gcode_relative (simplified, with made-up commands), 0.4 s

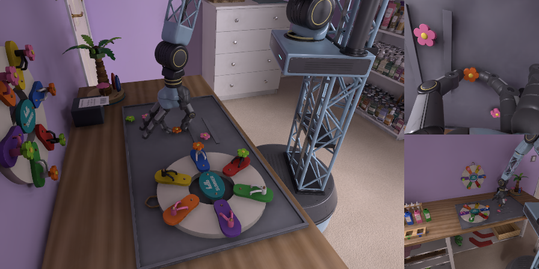R 562 323 30, 0 0 -100, 91 42 0, 31, tips 0 -29 176, 30 122 159, 0 26 178, -30 121 160. Camera 417 1153 579, 5 -82 -57, -100 -6 1

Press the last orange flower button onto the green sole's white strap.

G91 G1 X-0.6 Y0.4 Z2.4 A0.0 B0.0 C0.0 S15.3
M100 (thumb) 0.0 2.7 -1.4
M100 (index) 0.0 -9.9 6.7
M100 (middle) 0.0 -3.5 -1.2
M100 (ring) 0.0 -9.2 6.3
